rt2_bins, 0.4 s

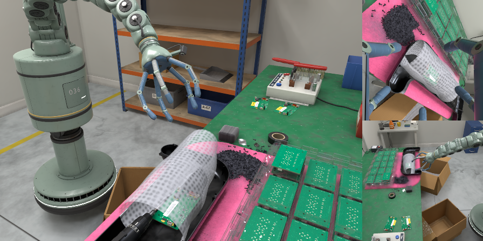R 793 -200 915, 68 -39 -63, -30 -92 25, 125, tips 0 -69 192, 65 -21 192, 40 55 192, -40 55 192, -65 -21 192. Camera 1155 -804 1241, -44 77 -46, 87 50 0

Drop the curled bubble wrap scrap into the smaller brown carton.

0 139 124 124 121 123 122 80 128 128 128 128 128 128 128 128 128 128 128 128 128 128 128
